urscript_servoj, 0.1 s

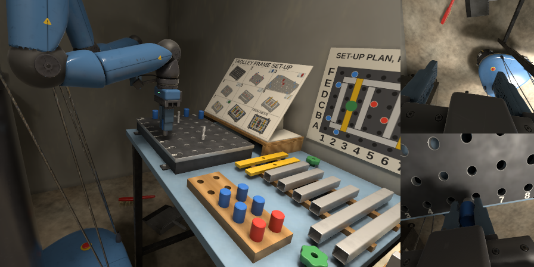R joints -14 -15 118 -1 -104 16, 332 -156 101, 0 -1 -100, -5 -100 1, 24. L joints 35 13 94 0 -107 -35, 433 464 132, 0 0 -100, 0 -100 0, 94. Torso joints 832. Base. Camera 35 -771 331, 54 77 -34, 83 -55 9
servoj([-0.2456, -0.2602, 2.0671, -0.0138, -1.8099, 0.2878]) # right
rq_move(190) # right
servoj([0.6128, 0.2246, 1.6348, -0.0008, -1.8596, -0.6130]) # left
rq_move(0) # left
set_torso([0.832])
set_base([0.000, 0.000, 0.0000])

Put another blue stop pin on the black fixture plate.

servoj([-0.4610, -0.1922, 2.0048, -0.0023, -1.8150, 0.5069]) # right
rq_move(220) # right
servoj([0.6135, 0.2247, 1.6340, 0.0000, -1.8592, -0.6134]) # left
set_base([0.000, 0.000, 0.0001])
